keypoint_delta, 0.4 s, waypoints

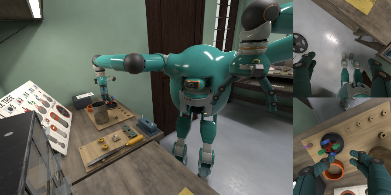R -292 318 820, -1 100 1, 27 2 -96, 36, tips 0 -27 145, 12 27 147, -12 26 147. L 275 199 380, 0 100 0, -91 0 41, 126, tips 0 75 145, 12 -74 147, -12 -74 147. Base. Camera 415, -3 38 92, 100 8 0

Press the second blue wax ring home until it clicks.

R499488502501500502503499494t500494503i500500500m500499500 L498500500501499500501499500 B500500500
